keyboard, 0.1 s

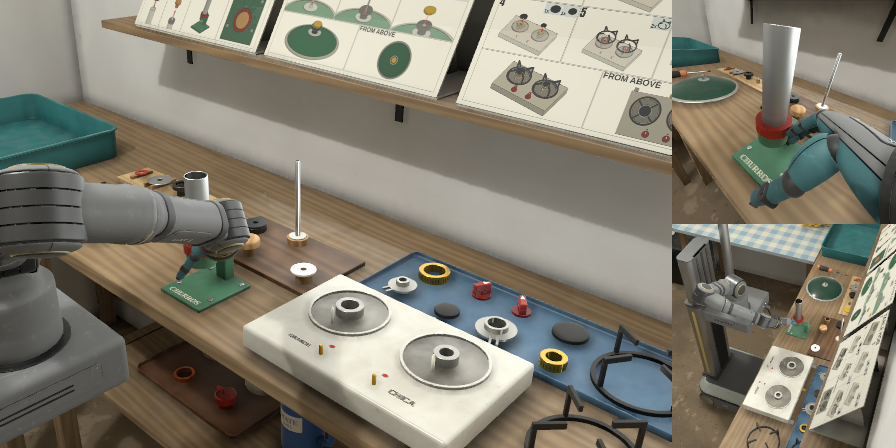R -218 581 1051, -56 79 25, 40 -1 92, 76, tips 13 -4 104, 12 88 104, 3 83 105. Base. Camera 1499, 1 43 90, 100 -2 0

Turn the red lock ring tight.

> d9 w3 x6 index 1 -1 0
